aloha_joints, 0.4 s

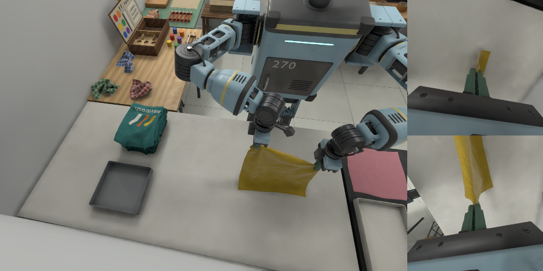R joints 108 33 -99 105 -86 83 -19, 443 -131 1061, 6 0 -100, 100 0 6, 2. L joints 101 30 -104 99 88 -76 -21, 458 124 982, 4 -1 -100, 100 1 4, 3. Torso joints 512. Base. Camera 837 -239 1741, -50 -13 -86, -19 98 -3
[1.762, 0.529, -1.809, 1.728, 1.529, -1.322, -0.358, 0.03, 1.888, 0.580, -1.732, 1.827, -1.509, 1.449, -0.330, 0.02, 0.512, 0.000, 0.000, 0.000]

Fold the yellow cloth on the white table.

[1.693, 0.526, -1.810, 1.723, 1.618, -1.357, -0.379, 0.04, 1.818, 0.597, -1.742, 1.884, -1.431, 1.464, -0.300, 0.03, 0.512, 0.000, 0.000, 0.000]
